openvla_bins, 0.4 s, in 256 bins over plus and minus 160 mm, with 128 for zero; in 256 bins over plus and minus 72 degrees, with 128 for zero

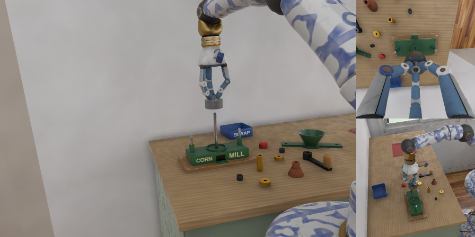R 113 -78 875, 8 97 22, -93 -1 37, 13, tips 0 -14 146, 12 8 146, -12 7 145. Base. Camera 369, -8 -97 -23

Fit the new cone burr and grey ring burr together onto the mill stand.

129 131 133 128 123 127 0 128 128 128 128 128 128 128 128 128 128 128 128
